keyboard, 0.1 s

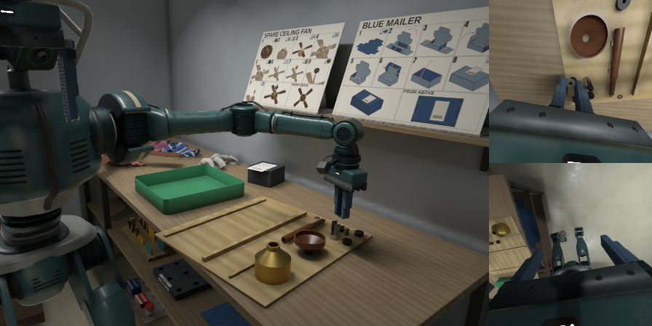R -264 53 405, 0 100 0, -70 0 -71, 110. L 255 359 839, 0 100 -1, -39 1 92, 17. Base. Camera 477, 0 26 96, 100 -1 0

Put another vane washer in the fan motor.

L> r1 x17
